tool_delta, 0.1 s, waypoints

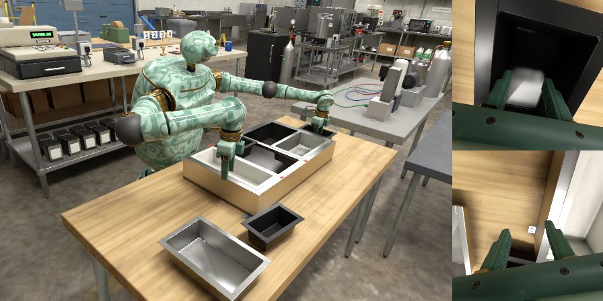R 36 514 865, 0 100 -1, 32 1 95, 50. L 517 644 1487, -1 100 0, 65 0 76, 45. Base. Camera 1431, 3 45 89, 100 -6 0

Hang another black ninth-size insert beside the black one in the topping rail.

R499500500499501500500 L500490443500499500505 B500500500
